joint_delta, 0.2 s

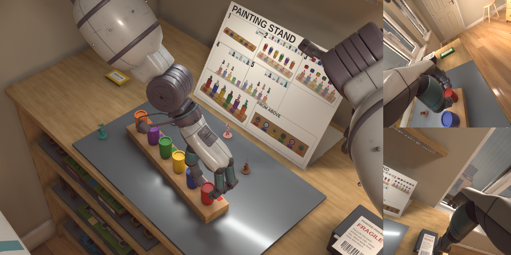R joints 105 55 -92 115 54 -74 72, 704 -208 400, 12 1 -99, 99 -10 12, 119, tips 21 -14 152, 30 130 154, 6 130 155. L joints 113 35 -140 110 99 -10 -15, 557 60 99, 0 1 -100, -26 97 0, 22, tips 21 -36 152, 34 -79 154, 8 -78 153. Torso joints 560. Camera 55 -473 997, 46 55 -70, 76 -65 0

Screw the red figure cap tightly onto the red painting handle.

R502500501500501500499500t500500500i500500500m500500500 L420551619473593384291485t504473491i498514496m500513495 T499
